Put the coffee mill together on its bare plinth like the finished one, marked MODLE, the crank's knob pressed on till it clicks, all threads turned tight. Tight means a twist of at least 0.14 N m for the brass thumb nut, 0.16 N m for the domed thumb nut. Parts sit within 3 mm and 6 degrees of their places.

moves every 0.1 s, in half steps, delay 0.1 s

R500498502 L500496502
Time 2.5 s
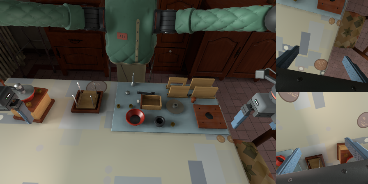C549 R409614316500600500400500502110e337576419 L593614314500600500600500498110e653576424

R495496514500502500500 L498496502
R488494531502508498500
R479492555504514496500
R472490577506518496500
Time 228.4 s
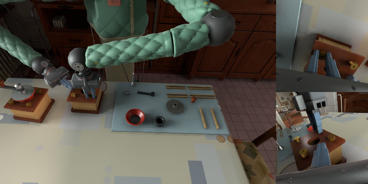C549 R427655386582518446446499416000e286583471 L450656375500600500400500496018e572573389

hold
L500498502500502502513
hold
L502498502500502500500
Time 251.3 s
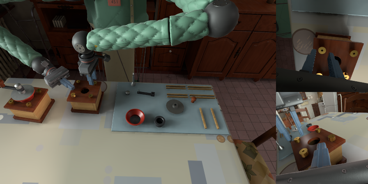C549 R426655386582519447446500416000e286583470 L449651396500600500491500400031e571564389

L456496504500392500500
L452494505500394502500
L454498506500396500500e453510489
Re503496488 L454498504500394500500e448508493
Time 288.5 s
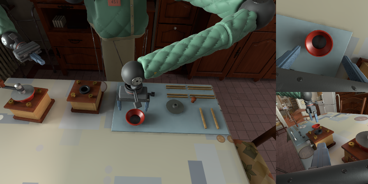C549 R388636411582522447446500416000e292533511 L501659359500600500400500503106e611566406

L508532500
L504518502
hold
hold
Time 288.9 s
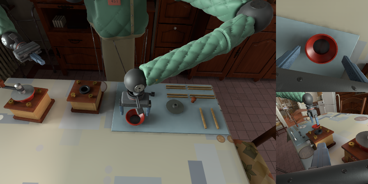C549 R388636410582522447446500416000e292533511 L502666358500600500400500503106e612570406

hold
hold
L502516500
L504532500
L504536502
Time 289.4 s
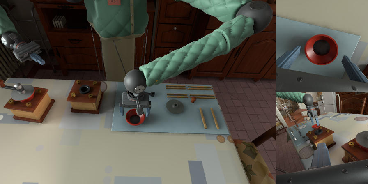C549 R388636411582522447446500416000e292533511 L502668358500600500400500503106e612570406

L502526502
L502512502
hold
hold
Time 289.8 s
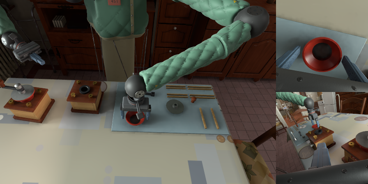C549 R388636410582522447446500416000e292533511 L503674358500600500400500502106e611575406

L500498502
L500498502500500500473
hold
hold
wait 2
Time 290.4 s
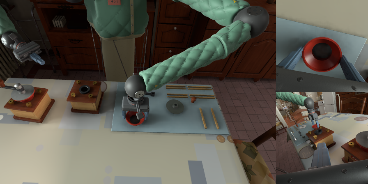C549 R388636411582522447446500416000e292533511 L503674358500600500400500502091e611575406

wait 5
L502496502
hold
hold
hold
L500476502
Re499506490 L498454504e498476500
L496436506e496464498
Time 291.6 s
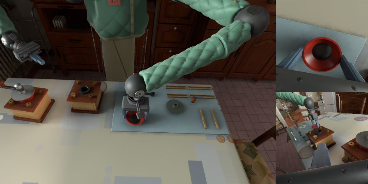C549 R388636410582522447446500416000e292533511 L503672358500600500400500503091e611574406

L490428507e496464498
L481430511e492468496
L473434515e482472491
L467440518e475472487
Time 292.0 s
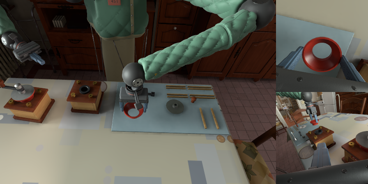C549 R388636411582522447446500416000e292533511 L500658359500600500400500502091e611565406

L459448520e473476485
L451456523e465480480
R502498502 L446466527500502500500e461488478
L438470529e449488473
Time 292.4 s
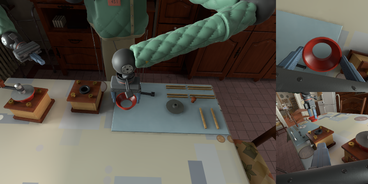C549 R388636411582522447446500416000e292533511 L491647363500600500400500502091e606559404

L432478532e443494471
L422486538500502502500e438498469
L414490541
L408492543
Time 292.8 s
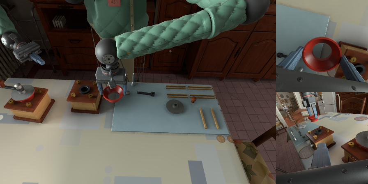C549 R388636410582522447446500416000e292533511 L476642370500600500400500504091e595557398

L403496545500502500500
L403498545e406504467
L410498543e405506471
L424498538500502502500e421510478
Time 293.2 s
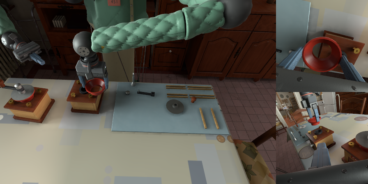C549 R388636410582522447446500416000e292533511 L455642379500600500400500505091e577557391

L442502529e439510485
L465508518
L483512509
L496506506
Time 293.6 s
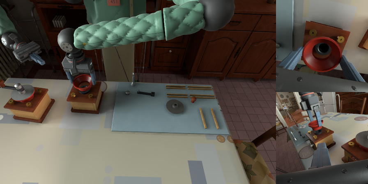C549 R388636410582522447446500416000e292533511 L441643385500600500400500506091e564558388

hold
L500498502
L500498502
hold
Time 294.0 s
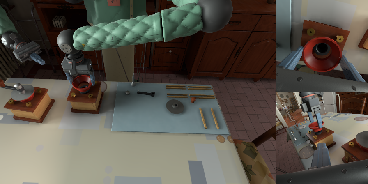C549 R389636411582522447446500416000e292533511 L440645385499600500400499506091e563559387

hold
L502498502
L502504502
L502508502
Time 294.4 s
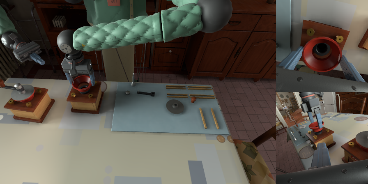C549 R388636411582522447446500416000e292533511 L440645385499600500400499506091e563559387

L502508504
L502506504
L502506502
L502508502
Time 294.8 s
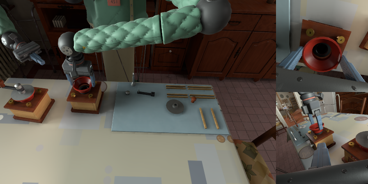C549 R388636410582522447446500416000e292533511 L440647386499600500400499506091e563560387

L502508502
L500508502
L500508502
L502504504
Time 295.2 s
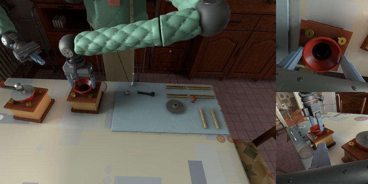C549 R388636410582522447446500416000e292533511 L440650385499600500400499506091e563562387

L502500502
L502498502
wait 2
L502498502500500500512
hold
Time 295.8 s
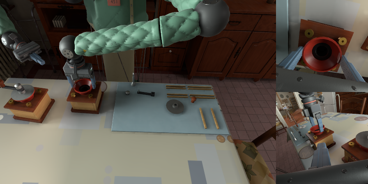C549 R388636411582522447446500416000e292533511 L440651386499600500400499506091e563563387

hold
hold
L502488502
L506470504
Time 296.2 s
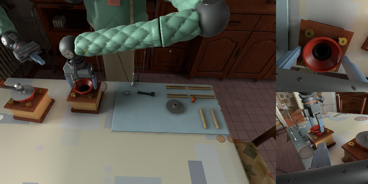C549 R388636410582522447446500416000e292533511 L440651386500600500400500506103e563563387

L514458509
L521458515e514476505
L533466522e524478507
L547472527500498500500e535480512
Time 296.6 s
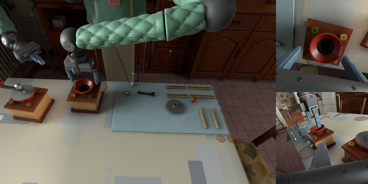C549 R389636411582522447446500416000e292533511 L444643387500600500400500506103e566558388

L560486535
L572496542
L582506548500498500500
L589514553e573504526
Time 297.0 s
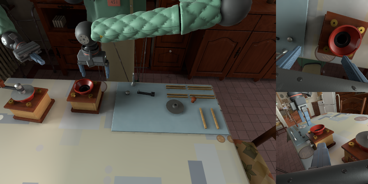C549 R388636411582522447446500416000e293533511 L457641395499600500400499505103e578555392

L593518555e578506530
L595518555500498498500e580506534
L595520555e580508538
L593518555500498500500e582508544
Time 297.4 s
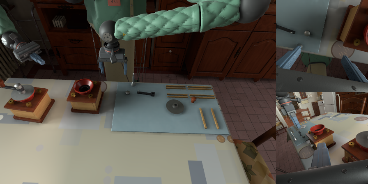C549 R389636411582522447446500416000e292533511 L478645407500600499400500504103e596556399

L585516551e576510544
L576514544502498500500e564510542
L554510533
L539508524500498498500
